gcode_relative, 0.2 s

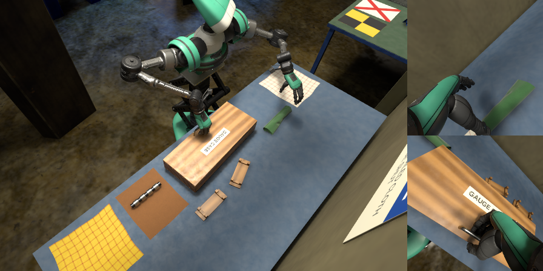R 328 -342 929, -37 -2 -93, 93 7 -37, 26, tips 15 26 124, 21 67 126, 4 67 126, -12 68 122, -28 70 110. L 559 123 992, 9 -2 -100, -98 16 -9, 96, tips 15 12 123, 21 -106 124, 5 -107 125, -12 -107 122, -28 -103 103. Base. Camera 922 -951 2069, -39 41 -82, 71 71 2

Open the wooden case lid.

T1 G91 G1 X0.0 Y0.0 Z-0.8 A0.0 B0.0 C0.0 S25.5
